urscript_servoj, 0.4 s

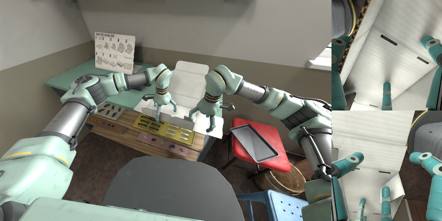R joints 81 32 -76 107 -140 127 66, 470 -135 52, 0 0 -100, -80 60 0, 90, tips 0 -53 147, 46 27 146, -47 25 147. L joints 85 21 -88 85 -130 109 75, 547 79 16, 2 0 -100, 70 71 1, 130, tips 0 72 147, 63 -36 147, -64 -36 147. Torso joints 257. Base. Head 7 46. Camera 103 9 494, 69 8 -72, 12 -99 0
servoj([1.4097, 0.5658, -1.3195, 1.8747, -2.4374, 2.2080, 1.1432]) # right
rq_move(93) # right
set_thumb([0.000, -0.053, 0.147]) # right
set_index([0.046, 0.027, 0.146]) # right
set_middle([-0.047, 0.025, 0.147]) # right
servoj([1.4905, 0.3596, -1.5343, 1.4802, -2.2730, 1.8940, 1.3051]) # left
rq_move(22) # left
set_thumb([0.000, 0.072, 0.147]) # left
set_index([0.063, -0.036, 0.147]) # left
set_middle([-0.064, -0.036, 0.147]) # left
set_torso([0.257])
set_base([0.000, 0.000, 0.0000])
set_head([0.1165, 0.8048])

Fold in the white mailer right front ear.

servoj([1.4089, 0.5642, -1.3192, 1.8726, -2.4370, 2.2070, 1.1421]) # right
rq_move(91) # right
set_index([0.046, 0.026, 0.146]) # right
set_middle([-0.047, 0.028, 0.146]) # right
servoj([1.4792, 0.3525, -1.5421, 1.4586, -2.2664, 1.8927, 1.2904]) # left
rq_move(48) # left
set_thumb([0.000, 0.070, 0.148]) # left
set_index([0.062, -0.036, 0.147]) # left
set_middle([-0.061, -0.035, 0.147]) # left
set_base([0.000, 0.000, 0.0002])
